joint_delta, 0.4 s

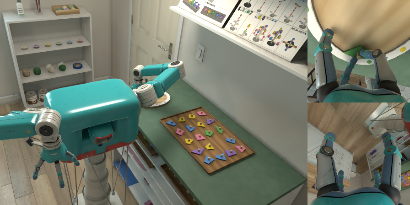R joints 115 78 -77 117 125 -98 -24, 341 -245 323, 0 0 -100, 0 100 0, 126, tips 0 -73 123, 72 0 123, 0 72 123, -72 0 123. L joints 115 132 83 104 89 68 -146, -339 426 36, -1 0 -100, 37 93 0, 13, tips 0 13 122, 75 0 122, 0 -13 122, -83 0 119. Torso joints 446. Base. Camera 1044 -319 1094, -69 44 -57, 48 87 9

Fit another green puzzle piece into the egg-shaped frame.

R500499500499500500500500i500500500m500500500r500500500 L488433488549474519532506t500503501i512500494m500497500r495500496 B500500500
